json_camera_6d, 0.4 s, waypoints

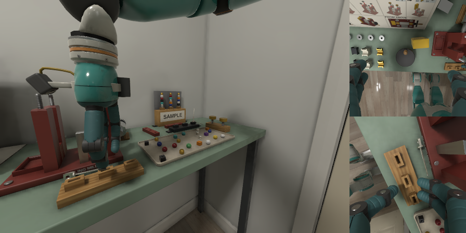R -125 65 212, -5 97 24, -31 -24 92, 30, tips 0 -24 146, 12 23 147, -12 23 146. L -421 -156 97, 0 98 18, 83 -10 55, 126, tips 0 75 145, 12 -74 147, -12 -74 147. Base. Head -34 10. Camera 943, 0 -98 -18
{"right": {"position": [-0.125, 0.065, 0.212], "rotation": [-0.951, 0.027, -0.308, -0.305, -0.245, 0.920], "gripper": 0.030, "thumb": [0.000, -0.024, 0.146], "index": [0.012, 0.023, 0.147], "middle": [-0.012, 0.023, 0.146]}, "left": {"position": [-0.421, -0.156, 0.097], "rotation": [-0.564, -0.150, 0.812, 0.826, -0.103, 0.554], "gripper": 0.126, "thumb": [0.000, 0.075, 0.145], "index": [0.012, -0.074, 0.147], "middle": [-0.012, -0.074, 0.147]}, "base": [0.000, 0.000, 0.000], "head": [-0.599, 0.183]}

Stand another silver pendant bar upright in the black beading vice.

{"right": {"position": [-0.144, 0.063, 0.212], "rotation": [-0.726, 0.116, -0.677, -0.678, -0.282, 0.679], "gripper": 0.031, "thumb": [0.000, -0.025, 0.146], "index": [0.012, 0.024, 0.147], "middle": [-0.012, 0.024, 0.146]}, "left": {"position": [-0.421, -0.156, 0.098], "rotation": [-0.564, -0.150, 0.812, 0.826, -0.103, 0.554], "gripper": 0.126, "thumb": [0.000, 0.075, 0.145], "index": [0.012, -0.074, 0.147], "middle": [-0.012, -0.074, 0.147]}, "base": [0.000, 0.000, 0.000], "head": [-0.598, 0.183]}
